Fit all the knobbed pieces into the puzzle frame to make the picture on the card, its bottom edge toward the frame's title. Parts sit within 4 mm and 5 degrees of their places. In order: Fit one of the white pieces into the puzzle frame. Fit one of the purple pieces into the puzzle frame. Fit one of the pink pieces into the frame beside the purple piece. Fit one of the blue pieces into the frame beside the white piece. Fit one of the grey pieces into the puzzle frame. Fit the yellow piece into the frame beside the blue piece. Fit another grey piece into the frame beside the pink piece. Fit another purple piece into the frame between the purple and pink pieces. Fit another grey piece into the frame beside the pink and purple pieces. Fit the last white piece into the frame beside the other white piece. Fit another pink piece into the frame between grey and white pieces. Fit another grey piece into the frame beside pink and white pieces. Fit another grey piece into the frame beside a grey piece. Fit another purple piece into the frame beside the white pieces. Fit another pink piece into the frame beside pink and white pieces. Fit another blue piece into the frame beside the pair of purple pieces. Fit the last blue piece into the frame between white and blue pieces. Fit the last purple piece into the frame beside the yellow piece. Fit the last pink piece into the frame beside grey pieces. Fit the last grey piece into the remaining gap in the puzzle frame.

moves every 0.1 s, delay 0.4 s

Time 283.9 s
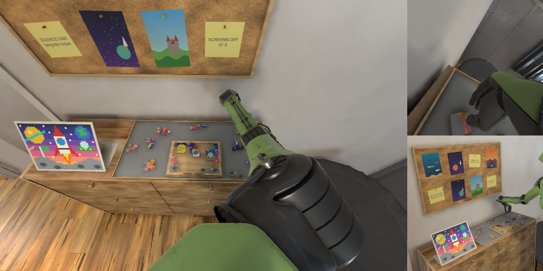C552 R557663391501600499599499483018t515530624i524563625m507563625r490540566e547607324 E460552

Rt500503500m500499500r500500499
R500501500500500500500t500499500m500501500r500500501
Rt500502500i500498500m500499500r500500499
Rt500503500i500497500m500497500r500500501
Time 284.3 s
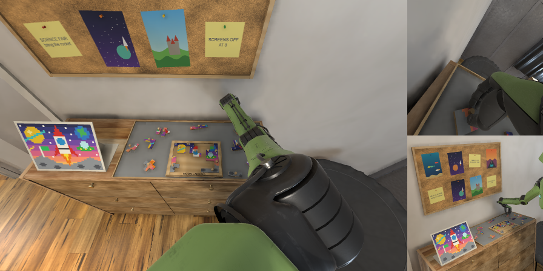C552 R557669391499600500598501482015t515532624i524562625m507562625r490540566e546607324 E460552

Rt500504500i500495500m500495500
Rt500504500i500495500m500495500
Rt500504500i500494500m500495500
Rt500501499i500499499m500500499
